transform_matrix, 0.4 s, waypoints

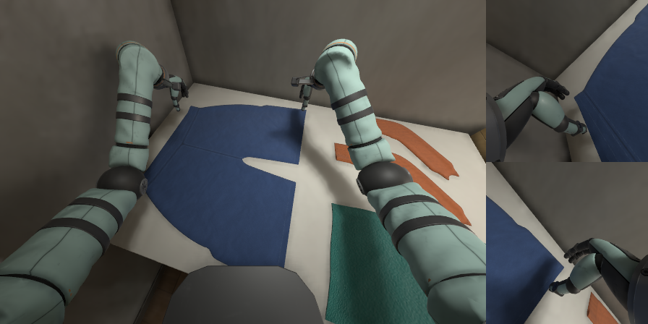R 701 -213 862, 0 0 -100, 99 -16 0, 54, tips 13 7 104, 18 74 106, 3 73 105. L 709 219 858, 0 0 -100, -99 16 0, 63, tips 13 -2 105, 18 -77 106, 3 -78 105. Base. Head 0 42. Camera 215 0 1231, 53 0 -85, 0 -100 0
right matrix: 0.157 0.988 -0.003 0.701 0.988 -0.157 0.004 -0.213 0.003 -0.003 -1.000 0.862; gripper: 0.054; thumb: 0.013 0.007 0.104; index: 0.018 0.074 0.106; middle: 0.003 0.073 0.105
left matrix: -0.155 -0.988 0.000 0.709 -0.988 0.155 0.004 0.219 -0.004 0.000 -1.000 0.858; gripper: 0.063; thumb: 0.013 -0.002 0.105; index: 0.018 -0.077 0.106; middle: 0.003 -0.078 0.105
base: 0.000 0.000 0.000
head: -0.001 0.732

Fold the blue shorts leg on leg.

right matrix: 0.262 0.965 -0.001 0.732 0.965 -0.262 0.000 -0.223 0.000 -0.001 -1.000 0.808; gripper: 0.055; thumb: 0.013 0.005 0.104; index: 0.018 0.073 0.106
left matrix: -0.262 -0.965 0.002 0.745 -0.965 0.262 0.006 0.217 -0.006 0.000 -1.000 0.808; gripper: 0.054; thumb: 0.013 -0.005 0.105; index: 0.018 -0.073 0.105; middle: 0.003 -0.073 0.105
